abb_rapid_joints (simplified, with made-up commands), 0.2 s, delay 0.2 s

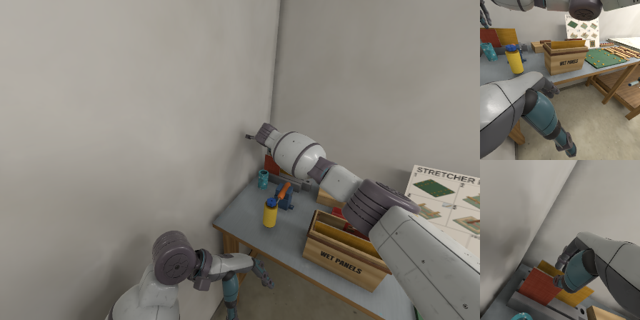R joints 89 14 -67 56 13 -75 73, 1033 -131 192, 29 -16 -94, 81 -48 34, 15, tips 21 40 153, 30 76 155, 6 76 155. L joints 17 14 -15 139 52 -99 19, 375 -11 98, -40 -41 -82, -78 62 7, 119, tips 21 14 152, 30 -130 154, 6 -130 154. Torso joints 526. Base. Camera 170 7 645, 86 6 -51, 7 -100 0
T_ROB_R: MoveAbsJ [89.0,14.3,-66.8,56.2,12.7,-74.5,72.6], v10, fine, tool0;
T_ROB_R: g_MoveTo 15.5;
T_ROB_R: Set_thumb [21.2,40.0,153.3];
T_ROB_R: Set_index [30.1,75.7,154.5];
T_ROB_R: Set_middle [6.1,76.1,154.5];
T_ROB_L: MoveAbsJ [16.8,13.7,-14.6,138.8,52.2,-99.0,19.1], v10, fine, tool0;
T_ROB_L: g_MoveTo 119.0;
T_ROB_L: Set_thumb [21.4,13.5,151.9];
T_ROB_L: Set_index [29.9,-129.6,153.6];
T_ROB_L: Set_middle [5.8,-130.1,154.5];
Set_torso [525.9];
Set_base [0.0,0.0,0.0];

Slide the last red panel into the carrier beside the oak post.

T_ROB_R: MoveAbsJ [87.2,13.8,-66.9,54.8,11.2,-72.6,73.8], v80, fine, tool0;
T_ROB_R: g_MoveTo 15.2;
T_ROB_R: Set_thumb [21.3,40.4,152.7];
T_ROB_R: Set_index [30.0,75.4,154.5];
T_ROB_R: Set_middle [6.1,76.2,154.6];
Set_base [-0.1,0.0,0.0];
